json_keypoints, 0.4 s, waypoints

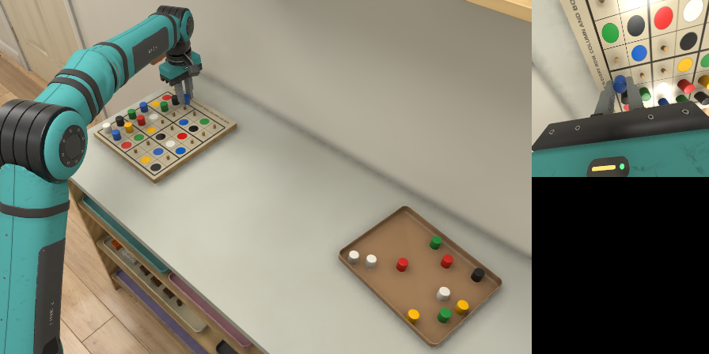R 645 676 72, 0 -1 -100, -93 -36 0, 21. Camera 364 -394 886, 31 61 -73, 89 -45 0
{"arm": {"points": [644.9, 676.4, 192.3, 664.0, 682.8, 72.3, 626.1, 668.3, 72.3]}}

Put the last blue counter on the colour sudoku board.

{"arm": {"points": [639.6, 686.8, 188.4, 654.6, 692.0, 68.4, 624.9, 680.6, 68.4]}}
